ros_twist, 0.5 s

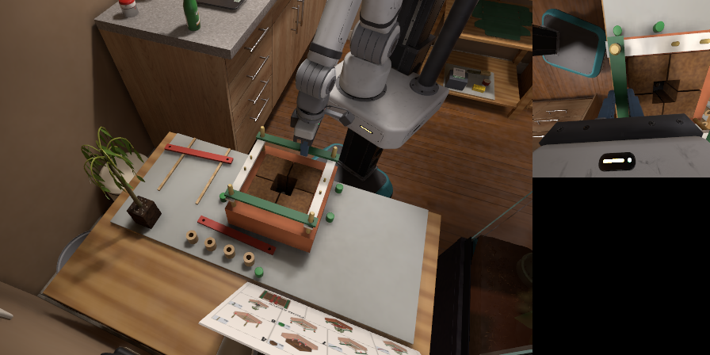R 407 65 160, 0 0 -100, 91 41 0, 21. Camera 857 387 797, -39 -42 -82, -72 70 -1

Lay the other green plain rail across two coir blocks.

twist: {linear: {x: 0.000, y: 0.000, z: 0.000}, angular: {x: 0.00, y: 0.00, z: 0.00}}
gripper: {position: 0.036}
